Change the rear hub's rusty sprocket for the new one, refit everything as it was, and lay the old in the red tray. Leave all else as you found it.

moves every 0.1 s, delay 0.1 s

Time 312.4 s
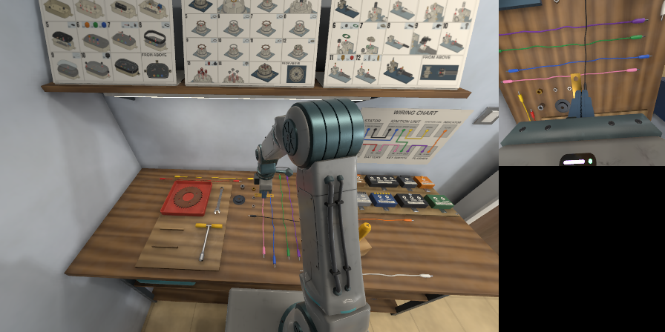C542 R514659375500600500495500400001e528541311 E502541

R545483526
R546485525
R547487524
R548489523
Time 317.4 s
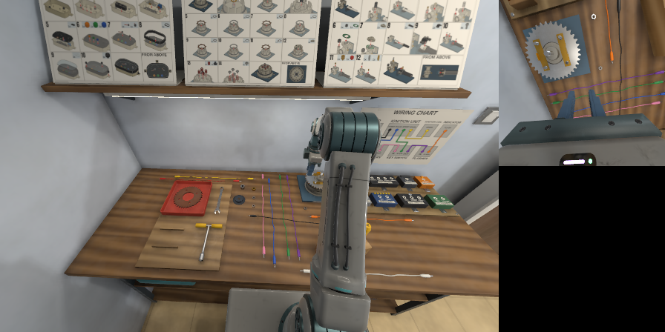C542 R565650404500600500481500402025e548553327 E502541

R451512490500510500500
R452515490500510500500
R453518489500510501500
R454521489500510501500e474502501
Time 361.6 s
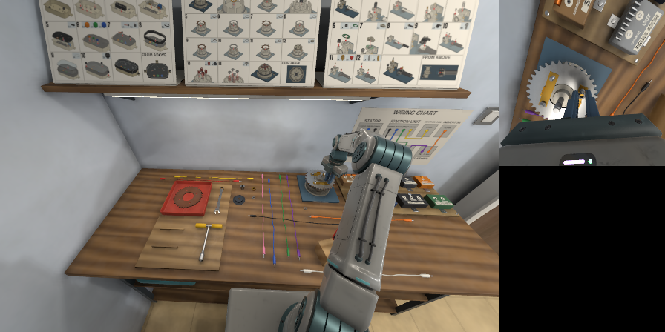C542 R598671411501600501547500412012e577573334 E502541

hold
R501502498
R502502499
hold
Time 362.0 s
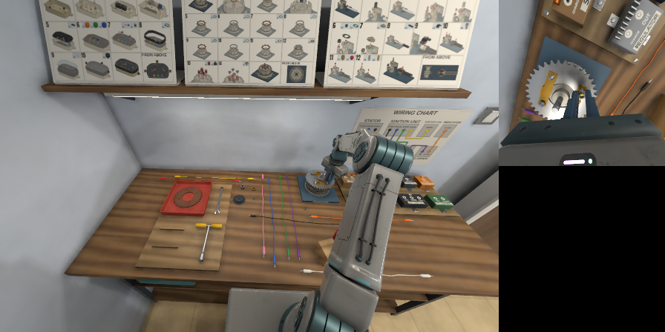C542 R598671411500600501547500412012e578573334 E502541

R502502500
R502502501
R502502502
R500502502
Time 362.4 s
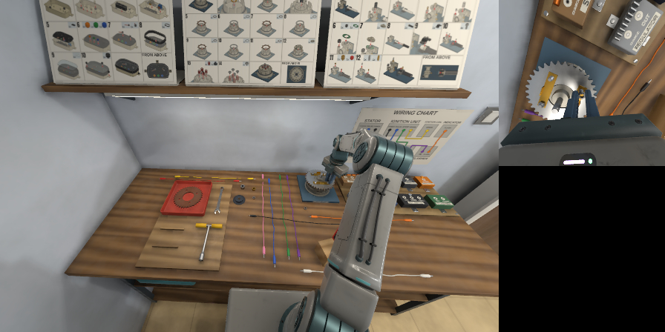C542 R599671411500600500547500412012e578573334 E502541

hold
R499503500
R499504499
hold
hold
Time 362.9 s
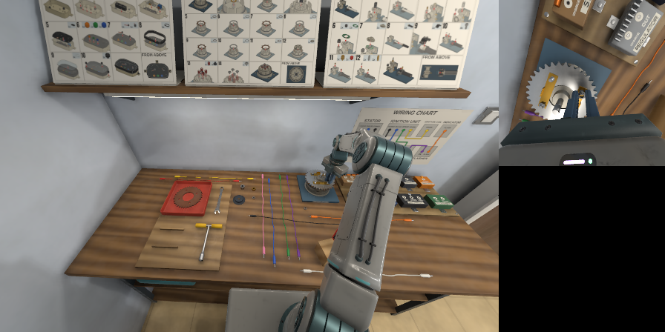C542 R598671411501600501547500412012e578573334 E502541

R499503500
R499502501
hold
R497500501
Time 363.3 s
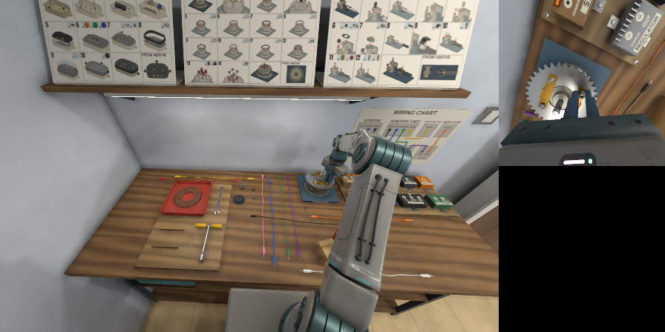C542 R598672411500600500547500412012e578574335 E502541

hold
R496499500
R496499499
R495499498
R496499497
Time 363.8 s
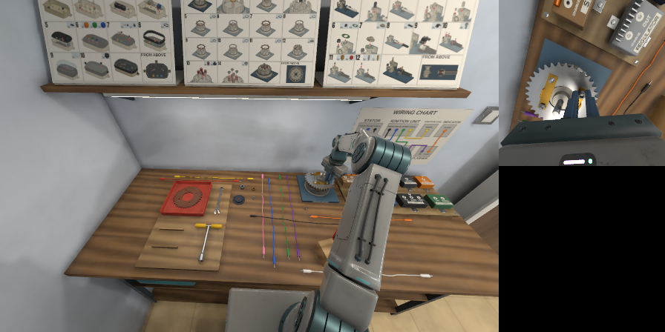C542 R598672411501600500547500412012e577574335 E502541

R496499497
R496499496e497498500
R497499496
R498499496
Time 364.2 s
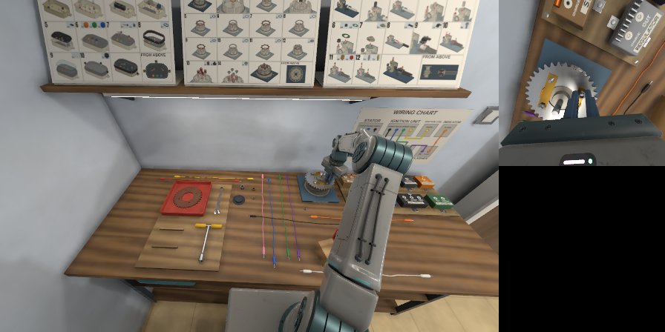C542 R598672411501600501547501412012e577573334 E502541

R498499496
R499499496
R500499497
R500500498
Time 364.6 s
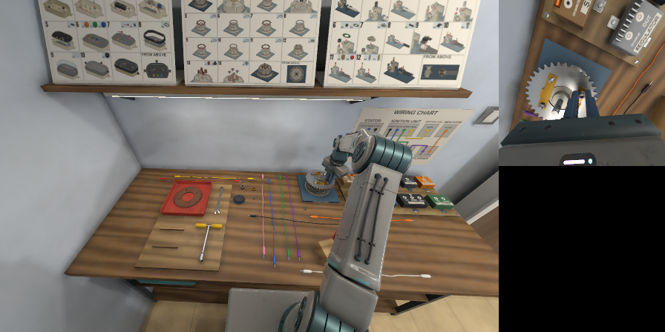C542 R599672410501600501547501412012e577573334 E502541

R500500499
R500500500
hold
R499500501
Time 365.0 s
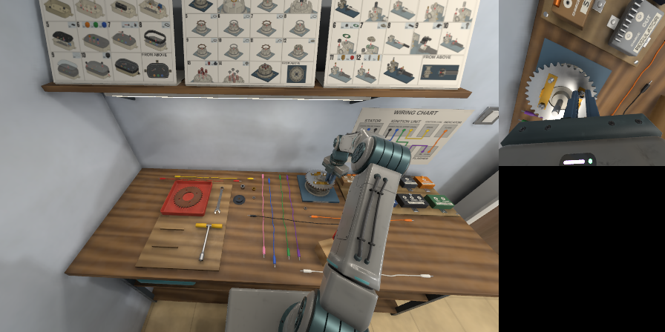C542 R599672411500600500547500412012e577574335 E502541

hold
R498500500
R498501499
R498501498
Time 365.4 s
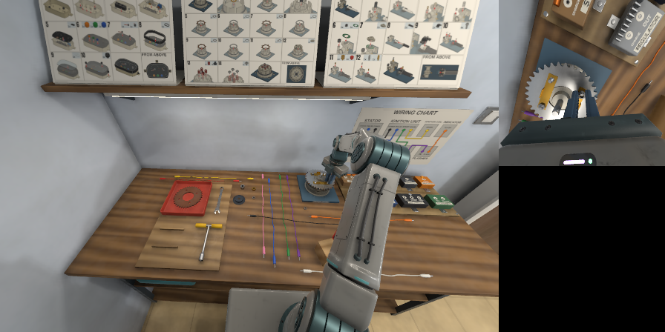C542 R599672411500600500547500412012e577574335 E502541

hold
hold
R500502500
R501503500499504501500
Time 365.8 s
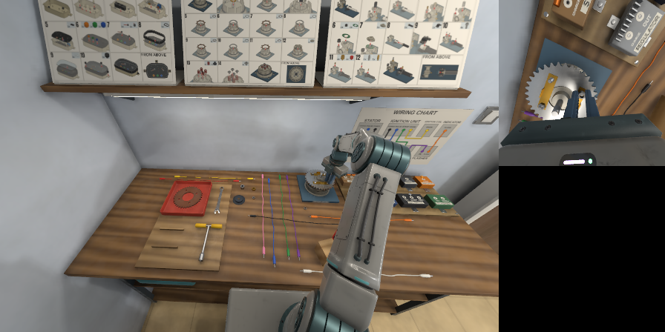C542 R598672411501600501547500412012e577573335 E502541

R501503500500523501500
R500501500500543500500
R500501500500552499500
R500501500500554500500
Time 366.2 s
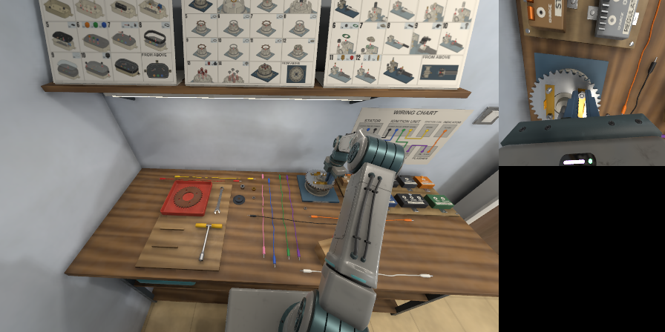C542 R599673411500600500507500400012e575574336 E502541

R500501500500555500500
R500501500500555500500
R500501500500554500500
R500501500500554500500
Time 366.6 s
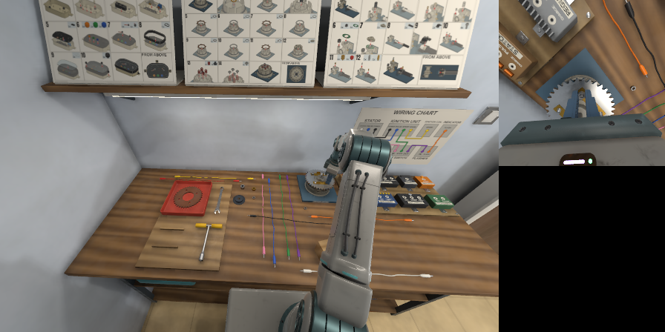C542 R599673411500600501432500426012e570574338 E502541

R500501500500554500500
R500501500499554500500
R500501500499554500500
R500501500500555499500
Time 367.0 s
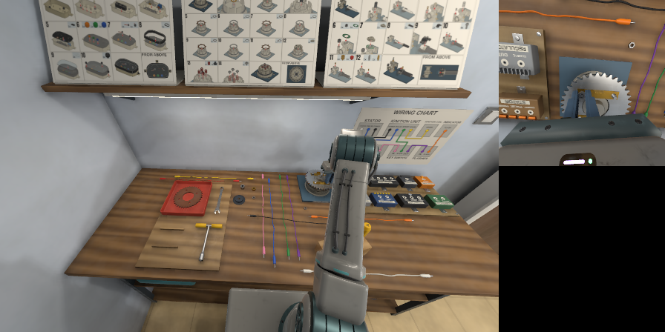C542 R599673411500600500400500497012e564574341 E502541

R500501500500555499500e483504508
R500501500500554500500
R500501500500554500500
R500501500500554500500
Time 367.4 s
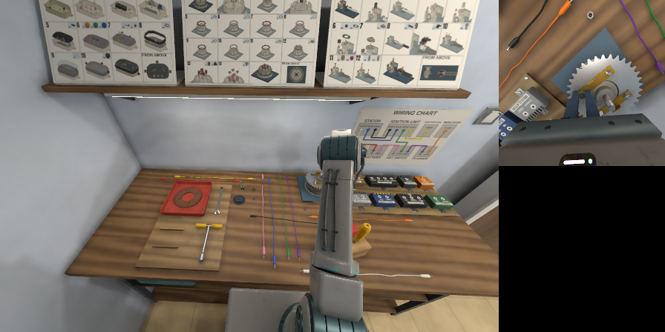C542 R599673411500600500429500570012e558576344 E502541

R500501500500554500500
R500501500500554499500
R500501500500554499500
R500501500500555500500
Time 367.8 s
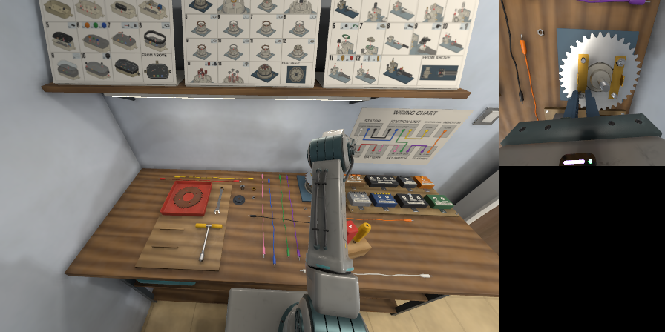C542 R599673411500600500491500600012e553578346 E502541

R500501500500555500500
R500501500500554500500e486511506
R500501500500554499500
R500501501500554499500
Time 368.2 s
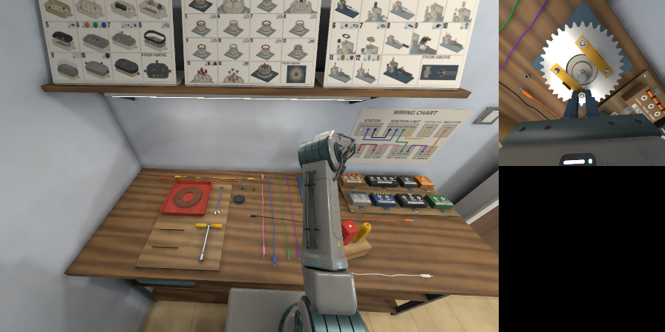C542 R599673411500600500573500568012e548581348 E502541

R500501501500554500500
R500501501500551500500
R501501501500532499500
R501500501500512499500
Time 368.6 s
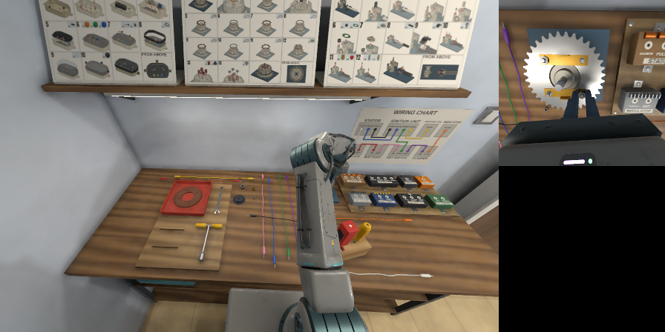C542 R599673411500600500600500500012e543585350 E502541

hold
hold
R501500501500497500510
R500500501500493500506
